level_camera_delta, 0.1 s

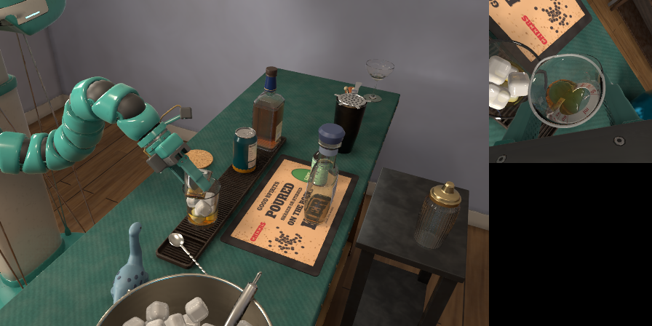R -78 558 704, 67 70 -25, 41 -62 -66, 56. Camera 722, 2 58 82, 100 -4 0

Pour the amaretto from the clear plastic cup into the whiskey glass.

R506500502488486506495
